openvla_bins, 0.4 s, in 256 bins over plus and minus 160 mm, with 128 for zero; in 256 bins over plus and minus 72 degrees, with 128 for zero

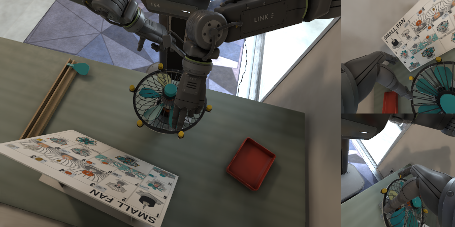R -47 -205 648, -3 42 90, 99 -7 7, 81, tips 13 -10 103, 20 89 104, 5 90 105, -9 33 64, -18 32 64. L 28 -11 532, -4 42 91, 24 -87 42, 81, tips 13 11 103, 20 -89 104, 5 -90 105, -8 -34 56, -18 -33 50. Base. Camera 732, 4 -42 -90

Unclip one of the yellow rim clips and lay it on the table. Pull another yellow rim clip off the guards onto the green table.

129 130 132 128 128 128 246 128 133 129 128 120 129 128 123 128 128 128 127 128 128 127 128 130 130 128 130 132 243 128 123 129 128 136 129 128 134 128 128 128 128 128 128 128 128 128 128
